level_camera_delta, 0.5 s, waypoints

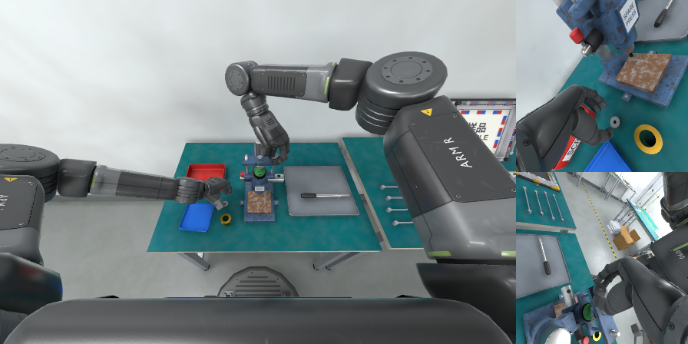R 48 385 360, 0 100 -1, 66 -1 -75, 22, tips 15 28 124, 25 65 125, 6 66 125, -10 43 56, -22 41 51. L -145 632 349, 0 100 -1, -50 0 -87, 41, tips 15 -19 125, 24 -75 125, 6 -75 125, -10 -40 66, -21 -39 59. Base. Head 0 52. Camera 1443, 0 79 61, 100 0 0

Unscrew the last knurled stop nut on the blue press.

R500500500501609500508t501496500i499506500m500503500r500497507l501497504 L500500500500500500501t500499500i500501500m500500500r500500499l500500500
